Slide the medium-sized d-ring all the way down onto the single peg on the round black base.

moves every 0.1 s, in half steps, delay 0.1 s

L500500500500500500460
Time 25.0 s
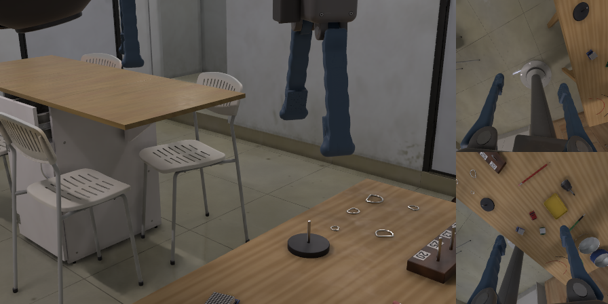C519 R521547404500600500521500402124e468497342 L455541497500600500522500402124e424497571

L516508500500498496460
L542520501500494490460
L574536500500490484500
L598548500500488482500
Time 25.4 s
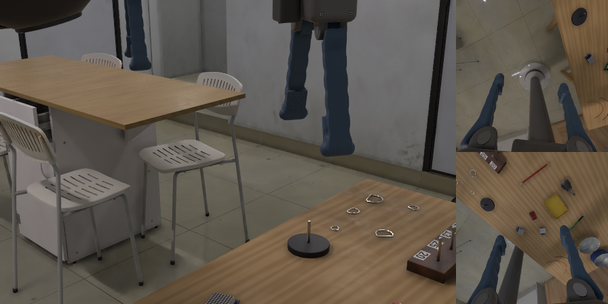C519 R521547404500600500521500402124e468497342 L460543497503600500524499403120e424497571

L614554501500488480460
L620556501502488480460e529538477
L620556501502490480460
L620556501503490478460
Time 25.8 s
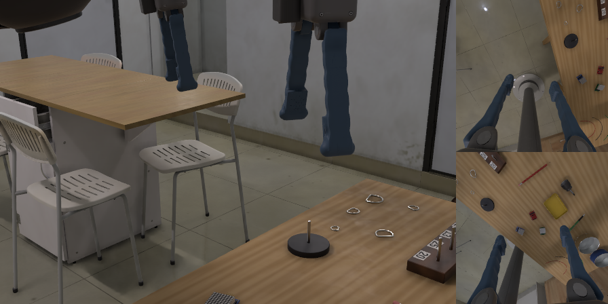C519 R521547404500600500521500402124e468497342 L479553497514599501530497405077e429502568

L622558501501488478460
L622558501501488478472
L622558501501488478500e531548463
L620556501501490478500e531550461
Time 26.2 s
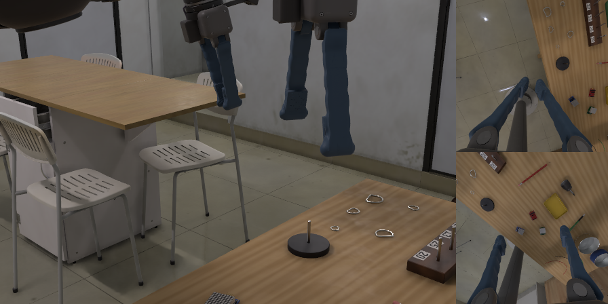C519 R522547404500600500521500402124e468497342 L501563497524597503537494407016e434509562

L620556501501490478500e529550457
L620556501501488478500e529542453
L620558501503488478500e531530449
L622556501503488478500e531528443
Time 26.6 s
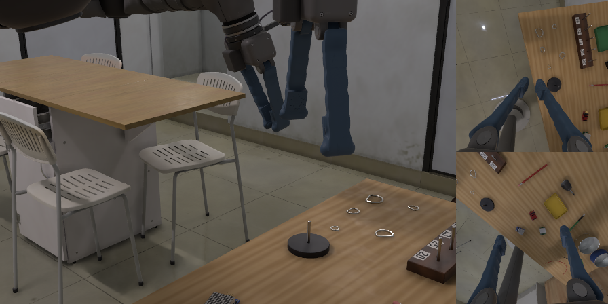C519 R521547404500600500521500402124e468497342 L522573497535594506542490410016e440517554

L620556501501488478500e532524437
L620556501501488478500e532526431
L616562501501490478500e528534425
L608574501503490478500e526538421
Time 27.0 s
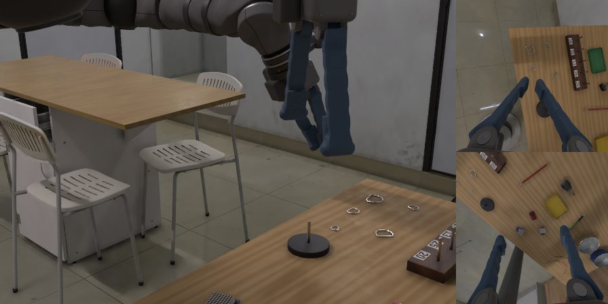C519 R521547404500600500521500402124e468497342 L543583497545589510547486413016e446521542

L590588502503490478500e520546424
L570600502501488478500e512550432
L546598501500490482500e503552446
L526584501
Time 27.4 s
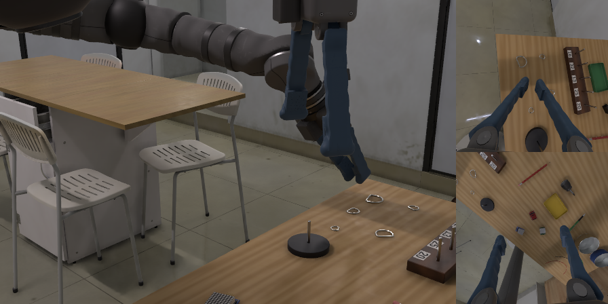C519 R522547404500600500521500402124e468497342 L558599498553583514551481416016e450528528

L512556498
L504528498500500496500
L500510500
L500502500
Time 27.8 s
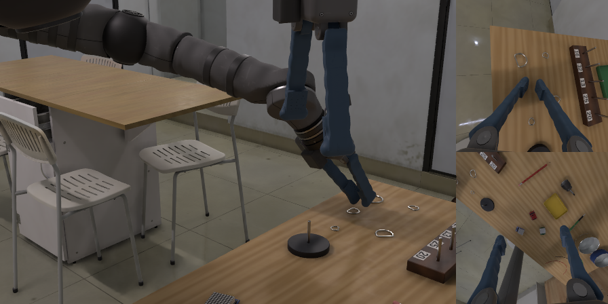C519 R522547404500600500521500402124e468497342 L560608497556581515552479417016e450535522

hold
hold
L500506500
L500516500
L502522498
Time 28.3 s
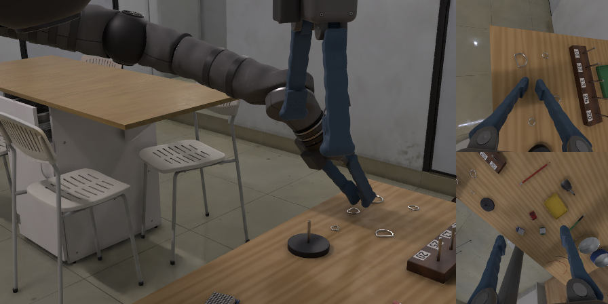C519 R521547404500600500521500402124e468497342 L560609497557581515552479417016e450535522

L502522498
L500516500
hold
L494504506
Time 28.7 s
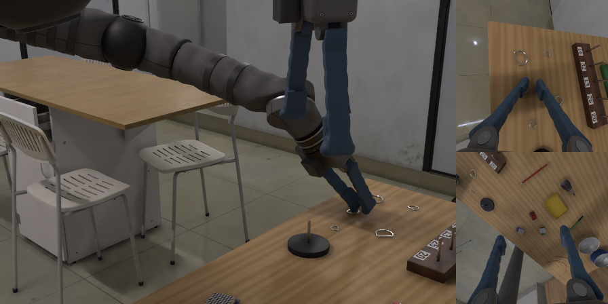C519 R521547404500600500521500402124e468497342 L560612497557581515552479417016e450537520

L490502512
L480502520e495488538
L471504527e493484552
L467504531
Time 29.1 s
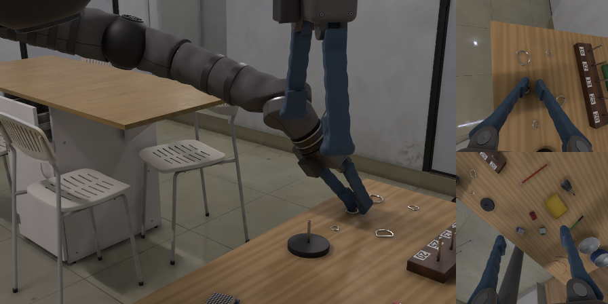C519 R521547404500600500521500402124e468497342 L559612499557581515551479417016e449537524

L463504533
L465504533
L467504531
L473504525
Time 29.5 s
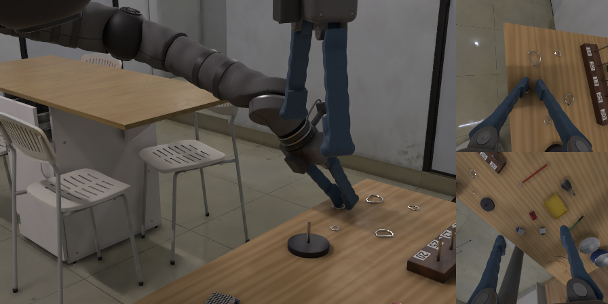C519 R521547404500600500521500402124e468497342 L553612504557581515552479417015e447534534

L477504521
L482502518
L486502514
L490502510
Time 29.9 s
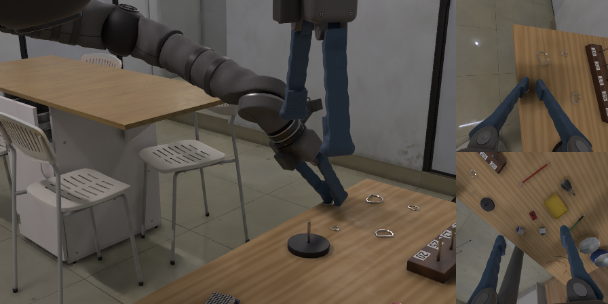C519 R521547404500600500521500402124e468497342 L549612508557581515551479417015e445533540

L494500506
L498498504
L500492500
L502488502496500498500
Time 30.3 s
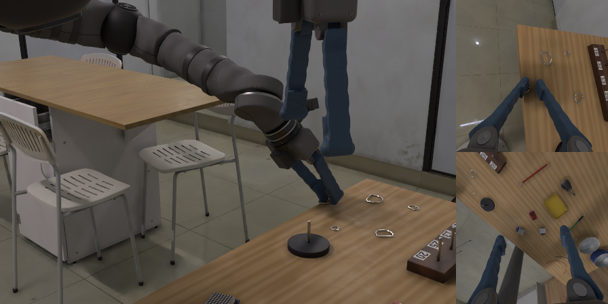C519 R521547404500600500521500402124e468497342 L548612509557581515552479417016e444533542

L498486506490500496500
L494490514480498492500
L490494516470496485500
L490498518464496483500
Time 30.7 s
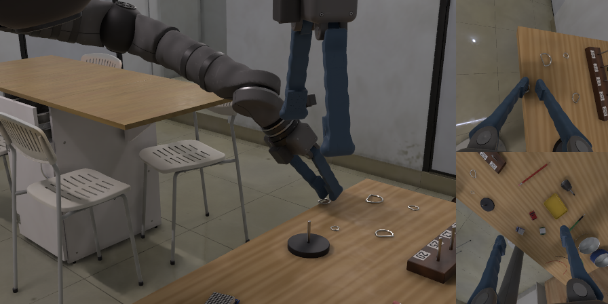C519 R522547404500600500521500402124e468497342 L547610510558580511551474418016e442533546

L490504518462496481500
L492506516460496481500
L494512514460496481500
L496514512460496481500
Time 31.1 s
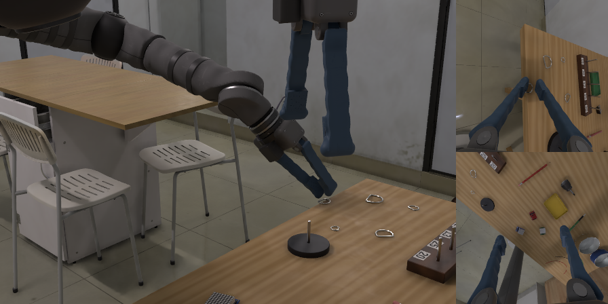C519 R522547404500600500521500402124e468497342 L546611513566575495550451428016e433539557

L500516508460496479500e445564523
L502516504460496479500e450566513
L504514504460494479500
L506512502462494481500
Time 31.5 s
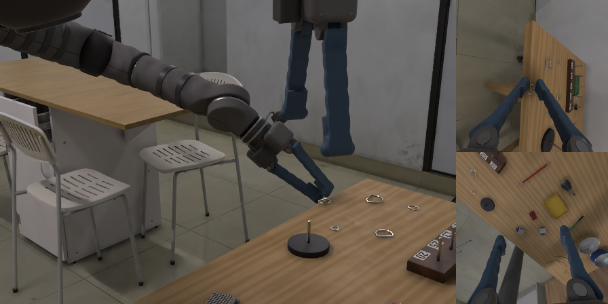C519 R521547404500600500521500402124e468497342 L545613515575563481545430444016e424549562

L506508500462494481500
L506504502470496483500
L504502502482498490500
hold
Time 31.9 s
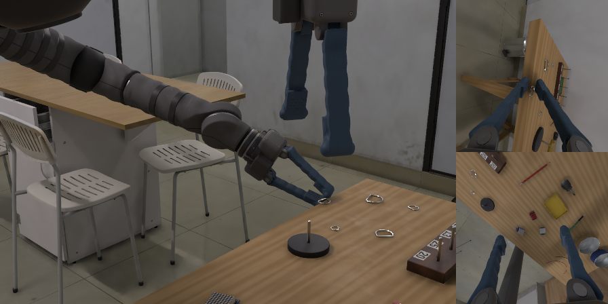C519 R521547404500600500521500402124e468497342 L546615515582549471538415463016e418557561

hold
hold
L492500490492500492500
L484500484486500486500
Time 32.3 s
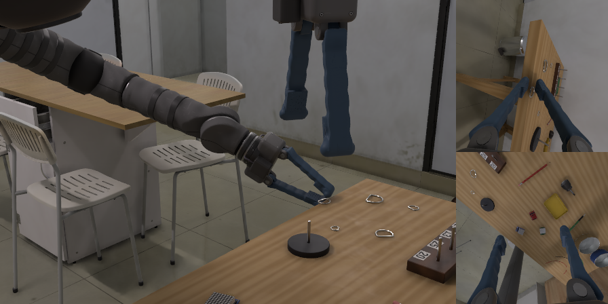C519 R521547404500600500521500402124e468497342 L547615515583547469536413466016e418558561

L482502484486500486500
L488500492490500488500
hold
hold
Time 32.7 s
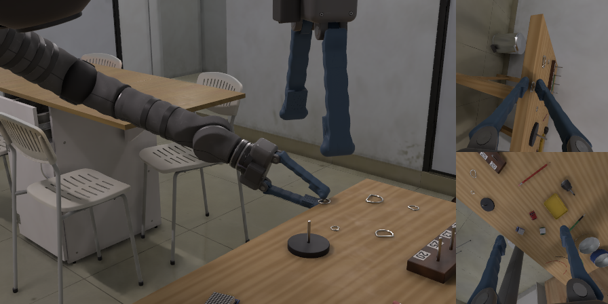C519 R522547404500600500521500402124e468497342 L544615513586538466530409472016e413564560

hold
hold
L500500500500500500484
hold
hold
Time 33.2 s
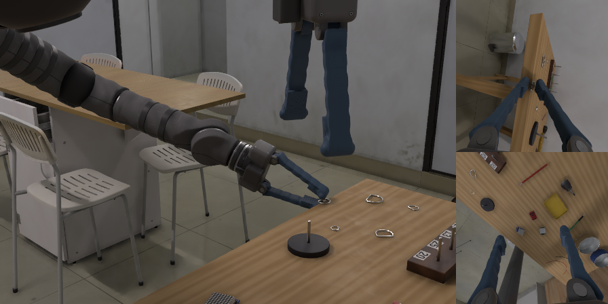C519 R522547404500600500521500402124e468497342 L544615513586537466528408473016e412565560

hold
hold
hold
L500498498
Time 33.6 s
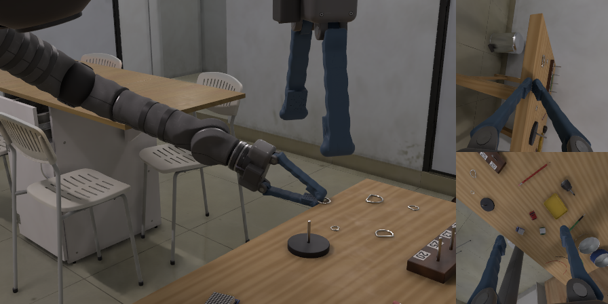C519 R521547404500600500521500402124e468497342 L544615513587537466528408473002e412565560

L502484498
L502464496
L500434488498506502500
L497416474496510504500
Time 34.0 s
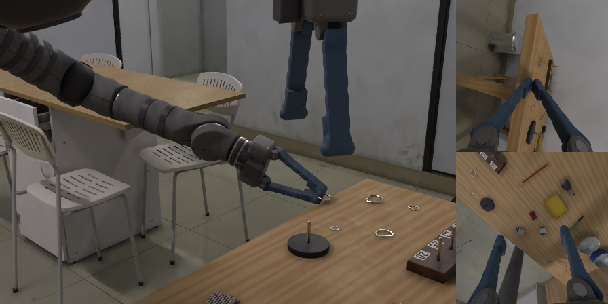C519 R521547404500600500521500402124e468497342 L544611512586537466529408473002e412565561

L485420446496514506500
L474438417496514506500
L467464395496516506500
L463484385496514504500
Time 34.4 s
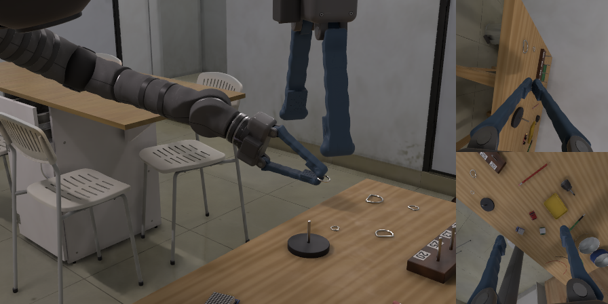C519 R521547404500600500521500402124e468497342 L541598502582539459529408473002e414557565

L461496381496514504500
L459500381496514504500
L461500387494516506500
L463504395494516506500
